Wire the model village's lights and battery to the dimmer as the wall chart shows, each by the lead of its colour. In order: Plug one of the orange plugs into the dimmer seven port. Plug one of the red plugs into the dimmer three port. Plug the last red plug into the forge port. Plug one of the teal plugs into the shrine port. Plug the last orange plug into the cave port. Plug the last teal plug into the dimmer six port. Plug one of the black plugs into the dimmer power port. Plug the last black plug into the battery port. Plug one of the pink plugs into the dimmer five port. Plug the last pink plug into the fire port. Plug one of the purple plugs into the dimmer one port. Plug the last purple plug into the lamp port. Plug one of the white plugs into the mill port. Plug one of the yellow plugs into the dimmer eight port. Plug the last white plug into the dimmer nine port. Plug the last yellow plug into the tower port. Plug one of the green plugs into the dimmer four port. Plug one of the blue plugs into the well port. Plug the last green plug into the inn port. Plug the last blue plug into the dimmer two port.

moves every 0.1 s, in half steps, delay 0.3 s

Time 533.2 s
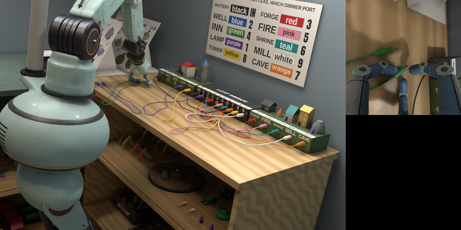C520 R476630720519578560596472506027t500478633i518511633m481510633e456510631

R503502497494512500500
R503502497494512500500
R501500496493512502500
R499504497
R496506499
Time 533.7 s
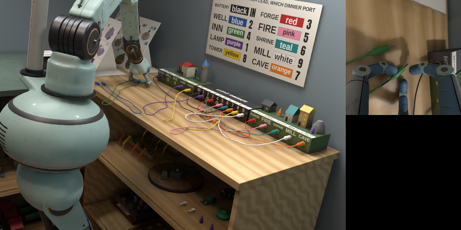C520 R477630719526580554596470498027t500478633i518511633m481511632e453510632

R492508497
R488510498
R490510498
Rt500497502
Rt500496503
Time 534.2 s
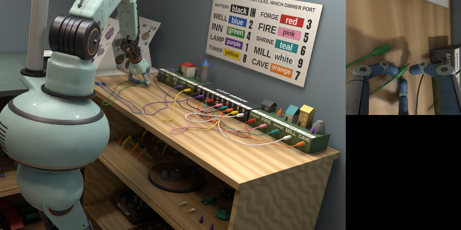C520 R477631718528582550596471493026t500481631i518511633m481511632e452511633

Rt500495503m500499501
Rt500494503
hold
Rt500493503m499498500
R497508503
